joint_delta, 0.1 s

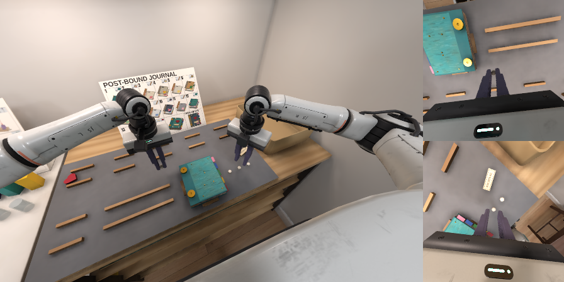R joints 62 55 -65 115 -104 97 112, 409 -251 74, 0 0 -100, -84 -55 0, 25. L joints 80 16 -84 82 -100 93 -112, 490 45 79, -1 1 -100, -6 100 1, 13. Torso joints 357. Base. Camera 145 -28 526, 64 -24 -73, -35 -94 0

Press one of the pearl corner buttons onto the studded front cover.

R500500500500500500501500 L505413495429495494517493 B500500500
